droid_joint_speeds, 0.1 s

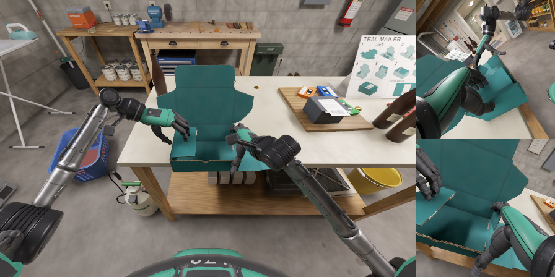R joints 8 30 -27 131 12 -73 54, 430 -79 961, 15 35 -93, 99 -8 13, 96, tips 15 -37 105, 21 127 110, 5 128 110, -13 129 106, -30 123 86. L joints 31 31 -19 96 91 -86 -61, 453 108 991, 0 -34 -94, -1 94 -34, 46, tips 15 -16 124, 21 -77 126, 4 -77 125, -12 -78 121, -27 -80 109. Torso joints 329. Base. Head 0 45. Camera 101 0 1384, 67 0 -74, 0 -100 0

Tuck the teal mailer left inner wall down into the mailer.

[0.03, 0.02, 0.05, 0.06, 0.07, -0.07, -0.01, 0.00, 0.000, 0.000, 0.000, 0.000, -0.018, 0.012, -0.007, -0.012, 0.006, -0.003, -0.016, 0.007, 0.006, -0.009, 0.012, -0.01, 0.00, 0.00, 0.01, 0.00, 0.00, 0.00, 0.52, 0.000, 0.000, 0.000, 0.000, 0.000, 0.000, 0.000, 0.000, 0.000, 0.000, 0.000, 0.000, 0.000, 0.000, 0.000, 0.000, 0.000, 0.000, 0.00, 0.00, 0.00]
